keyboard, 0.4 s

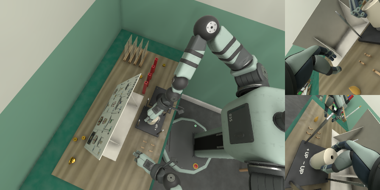R 122 766 185, 0 100 1, -79 1 -61, 52, tips 13 4 105, 20 69 105, 5 69 105, -8 35 47. L 52 770 -12, -26 95 17, 79 31 -53, 30, tips 12 -18 105, 20 -60 106, 6 -60 106, -8 -34 55. Base. Camera 880, 8 92 38, 100 -8 0

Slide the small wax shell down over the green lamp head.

R> f3 x15
